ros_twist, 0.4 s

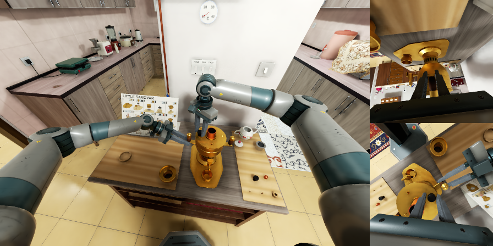R 582 -101 1043, 0 1 -100, 78 63 1, 34. L 593 -40 952, -12 -85 -51, 99 -14 0, 24. Camera 140 -3 1521, 73 -3 -68, -4 -100 0

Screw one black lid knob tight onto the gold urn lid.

right_twist: {linear: {x: 0.000, y: -0.001, z: 0.000}, angular: {x: -0.02, y: -0.01, z: 2.01}}
right_gripper: {position: 0.034}
left_twist: {linear: {x: 0.000, y: 0.000, z: 0.000}, angular: {x: 0.00, y: 0.00, z: 0.00}}
left_gripper: {position: 0.001}
